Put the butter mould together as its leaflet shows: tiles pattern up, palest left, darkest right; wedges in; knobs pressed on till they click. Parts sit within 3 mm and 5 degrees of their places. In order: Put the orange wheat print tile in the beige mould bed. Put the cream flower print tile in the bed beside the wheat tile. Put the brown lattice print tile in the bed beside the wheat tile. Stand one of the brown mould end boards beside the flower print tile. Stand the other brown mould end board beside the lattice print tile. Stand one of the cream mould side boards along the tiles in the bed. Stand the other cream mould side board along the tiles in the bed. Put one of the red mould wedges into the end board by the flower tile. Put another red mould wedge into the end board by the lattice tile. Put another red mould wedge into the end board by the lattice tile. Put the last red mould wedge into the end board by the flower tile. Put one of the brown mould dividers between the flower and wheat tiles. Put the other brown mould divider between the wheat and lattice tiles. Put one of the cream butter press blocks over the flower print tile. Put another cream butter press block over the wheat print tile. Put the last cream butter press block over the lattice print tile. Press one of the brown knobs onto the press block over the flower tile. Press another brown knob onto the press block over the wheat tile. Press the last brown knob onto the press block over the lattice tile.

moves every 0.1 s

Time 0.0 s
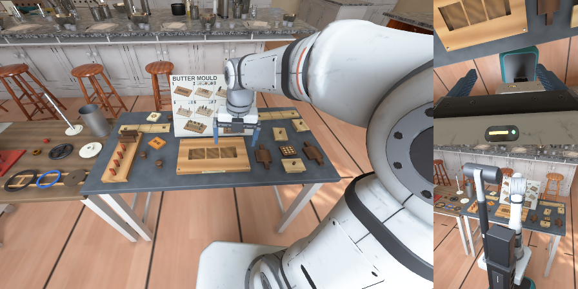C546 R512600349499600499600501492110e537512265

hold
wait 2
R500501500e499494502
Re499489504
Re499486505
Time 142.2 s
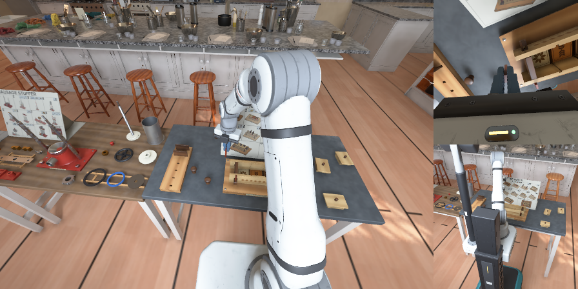C546 R512652388499600500594501465005e526532319

R540511506500476499500
R531518504500481500500
R518518503500489500500
R507515501
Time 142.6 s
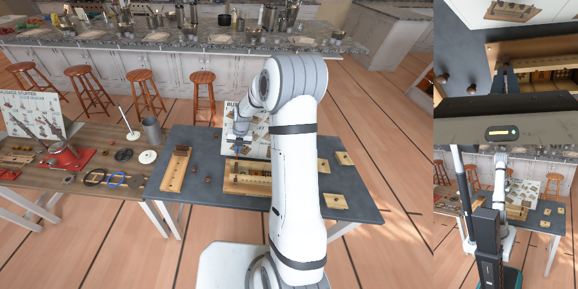C546 R523659390499600500599501488005e531534323

R501508500500499499500
hold
hold
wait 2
R499503498
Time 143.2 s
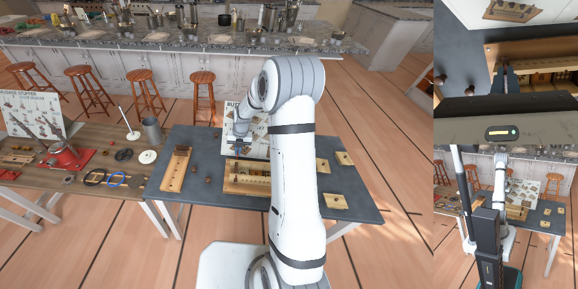C546 R523660390500600500599500488005e532535324

R499505497
R499505498
R500503499
R500503500
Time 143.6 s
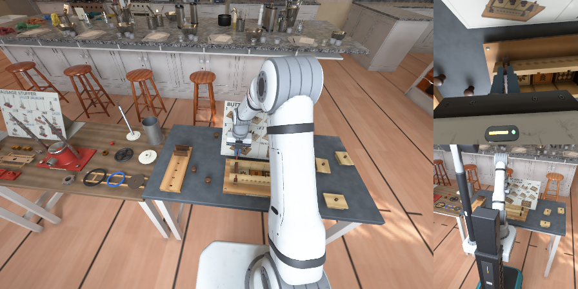C546 R523662389500600499599500488005e531536325

R500503500
R500503500
R500502500
hold
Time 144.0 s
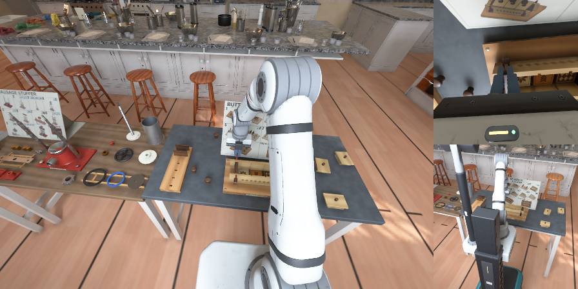C546 R523663389500600499599500488005e531537326

hold
hold
R500506499
R500512499
R500514499
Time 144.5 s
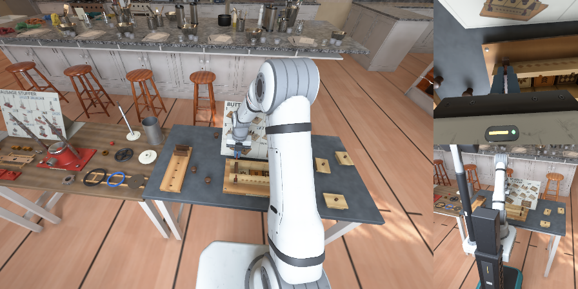C546 R523666389500600499599500488005e531538327

R500512499
R500509499
R500506499
R500503499
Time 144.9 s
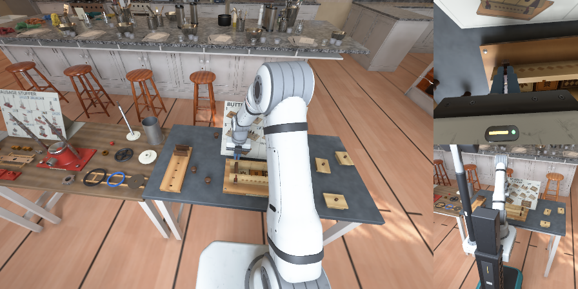C546 R523670389500600500599500488005e531540329

hold
R500500500
hold
R500500500500500500510
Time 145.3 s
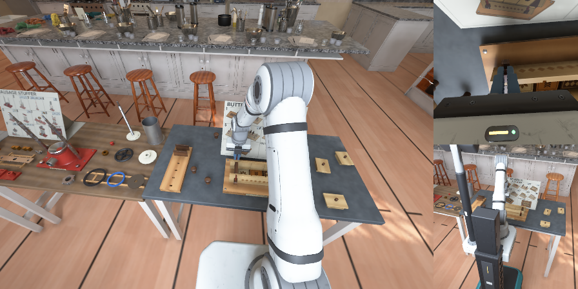C546 R523670389500600500599500488005e531540329

hold
hold
hold
hold
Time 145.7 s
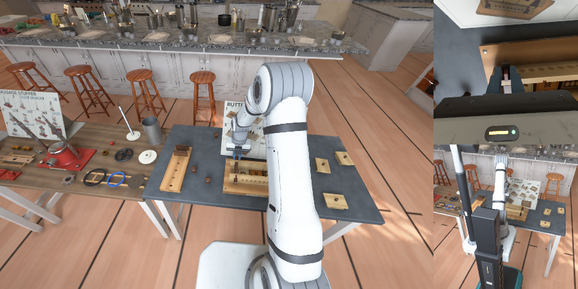C546 R523670389500600500599500488015e531540329

hold
R500492500
R500484499
R499479495
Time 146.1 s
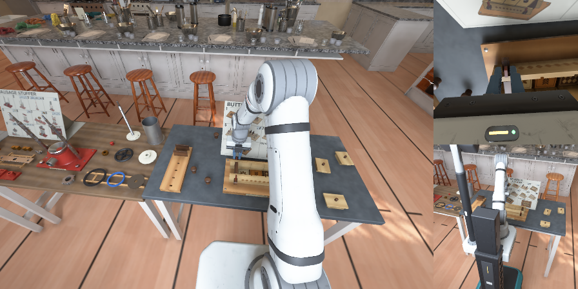C546 R523667389500600500599500488015e531538327

R498478489
R494484475
R491491460
R489496452
